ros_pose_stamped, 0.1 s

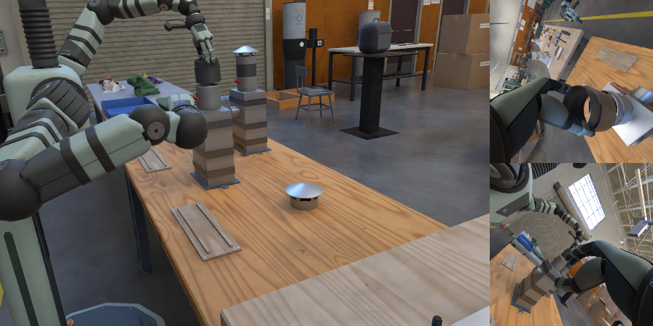R 309 -288 323, 17 77 -62, 12 60 79, 36, tips 13 15 104, 20 64 106, 6 64 105, -8 34 55. L 518 111 420, 18 1 -98, -1 100 1, 76, tips 12 4 105, 20 -85 106, 5 -83 106, -9 -36 47. Base. Camera 114 -1109 521, 37 86 -34, 91 -41 -4
right_pose: {position: {x: 0.3087, y: -0.2884, z: 0.3232}, orientation: {x: 0.091, y: 0.894, z: 0.435, w: 0.054}}
right_gripper: {position: 0.0362}
right_thumb: {thumb_x: 0.0127, thumb_y: 0.0151, thumb_z: 0.1044}
right_index: {index_x: 0.0196, index_y: 0.0641, index_z: 0.1057}
right_middle: {middle_x: 0.0058, middle_y: 0.0639, middle_z: 0.1053}
right_ring: {ring_x: -0.0082, ring_y: 0.0338, ring_z: 0.0550}
left_pose: {position: {x: 0.5181, y: 0.1108, z: 0.4197}, orientation: {x: -0.004, y: 0.996, z: 0.003, w: 0.089}}
left_gripper: {position: 0.0757}
left_thumb: {thumb_x: 0.0125, thumb_y: 0.0044, thumb_z: 0.1049}
left_index: {index_x: 0.0202, index_y: -0.0850, index_z: 0.1057}
left_middle: {middle_x: 0.0052, middle_y: -0.0827, middle_z: 0.1059}
left_ring: {ring_x: -0.0087, ring_y: -0.0359, ring_z: 0.0473}
base: {forward: 0.0000, left: 0.0000, turn_left: 0.000}

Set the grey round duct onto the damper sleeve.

right_pose: {position: {x: 0.3087, y: -0.2884, z: 0.3232}, orientation: {x: 0.091, y: 0.894, z: 0.435, w: 0.053}}
right_thumb: {thumb_x: 0.0127, thumb_y: 0.0149, thumb_z: 0.1044}
right_index: {index_x: 0.0195, index_y: 0.0646, index_z: 0.1057}
right_middle: {middle_x: 0.0058, middle_y: 0.0640, middle_z: 0.1053}
right_ring: {ring_x: -0.0082, ring_y: 0.0337, ring_z: 0.0542}
left_pose: {position: {x: 0.5154, y: 0.1101, z: 0.4165}, orientation: {x: -0.004, y: 0.998, z: -0.002, w: 0.064}}
left_gripper: {position: 0.0605}
left_thumb: {thumb_x: 0.0127, thumb_y: -0.0194, thumb_z: 0.1068}
left_index: {index_x: 0.0189, index_y: -0.0754, index_z: 0.1081}
left_middle: {middle_x: 0.0058, middle_y: -0.0699, middle_z: 0.1056}
base: {forward: -0.0001, left: -0.0001, turn_left: 0.000}
